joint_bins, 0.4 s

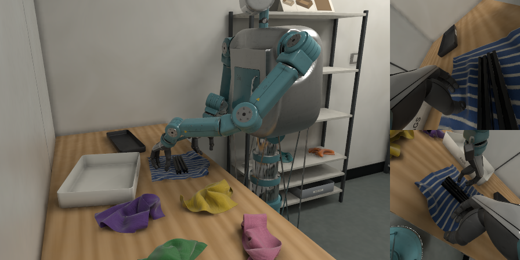R joints 2 15 -48 124 -10 -99 56, 275 -77 55, -26 4 -97, 96 -13 -26, 35, tips 15 22 124, 21 72 125, 4 72 125. L joints 42 0 -55 58 45 -48 -24, 485 -65 15, 0 0 -100, -47 88 0, 34, tips 15 -23 124, 21 -72 125, 4 -71 125. Torso joints 376. Base. Camera 800 1097 532, -36 -89 -29, -92 38 -2

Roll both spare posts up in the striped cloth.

139 124 129 123 120 132 126 128 128 124 128 128 132 128 128 132 128 128 128 128 128 128 128 128 76 129 123 128 128 131 127 128 129 128 128 128 128 128
